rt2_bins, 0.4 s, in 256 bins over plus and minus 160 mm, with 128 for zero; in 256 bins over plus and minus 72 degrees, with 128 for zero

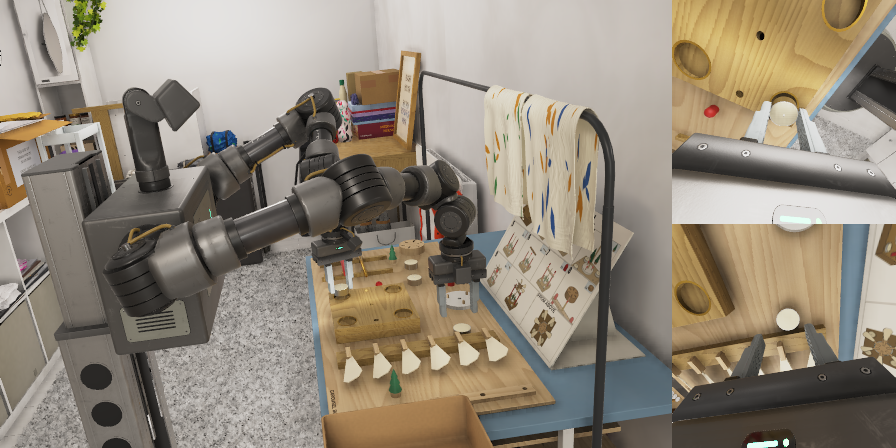R 641 -64 817, -1 0 -100, 100 2 -1, 56. L 404 130 817, 0 0 -100, -96 -26 0, 36. Base. Camera 349 -1137 1407, 5 95 -32, 99 -8 -11

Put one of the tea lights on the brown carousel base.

0 130 130 115 128 128 127 124 128 128 128 128 128 128 178 128 128 128
